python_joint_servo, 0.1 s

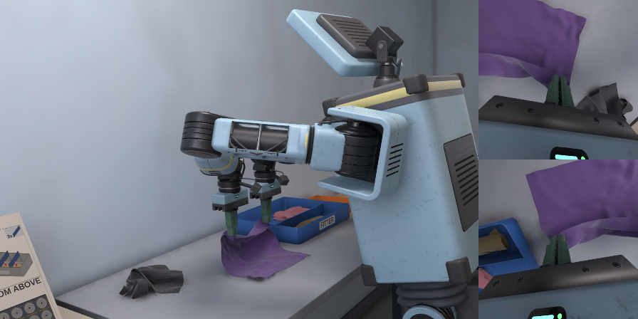R joints 101 17 -99 91 -92 81 -106, 458 -36 116, 0 0 -100, -1 100 0, 2. L joints 113 30 -114 101 -84 70 -113, 460 141 118, -1 0 -100, 0 100 0, 3. Torso joints 495. Base. Camera -459 1270 534, 61 -78 -14, -79 -61 -5
right.servo_j([1.766, 0.296, -1.720, 1.596, -1.600, 1.411, -1.849])
right.gripper.move(0.002)
left.servo_j([1.977, 0.531, -1.994, 1.756, -1.465, 1.218, -1.973])
left.gripper.move(0.003)
torso.move(0.495)
base.move(0.000, 0.000, 0.000)

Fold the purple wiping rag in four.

right.servo_j([1.748, 0.276, -1.725, 1.527, -1.610, 1.397, -1.894])
right.gripper.move(0.000)
left.servo_j([1.948, 0.510, -1.993, 1.690, -1.471, 1.208, -2.013])
left.gripper.move(0.004)
